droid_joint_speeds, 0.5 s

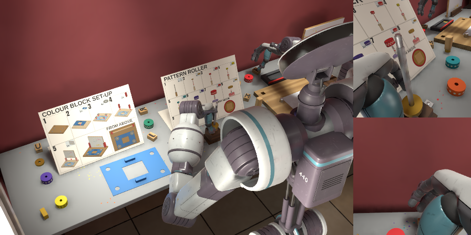R joints 66 45 -69 49 91 -33 15, 889 -465 117, 12 41 -90, 97 -26 1, 68, tips 22 14 153, 34 102 154, 9 102 155. L joints 22 17 -27 105 42 -71 11, 569 -27 89, -20 -36 -91, -87 49 0, 34, tips 23 -21 138, 23 -96 140, 9 -54 92. Torso joints 569. Base. Camera -611 717 1467, 65 -30 -70, -40 -92 2

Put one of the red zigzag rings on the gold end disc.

[-0.02, -0.05, 0.06, -0.09, 0.09, -0.03, -0.20, 0.43, 0.000, 0.000, 0.000, 0.000, 0.000, 0.000, 0.000, 0.000, 0.000, 0.02, 0.02, 0.02, 0.00, 0.03, -0.02, 0.00, 0.72, 0.003, -0.001, -0.001, 0.000, 0.000, 0.000, 0.000, 0.000, 0.000, 0.000, 0.000, 0.000, 0.000]
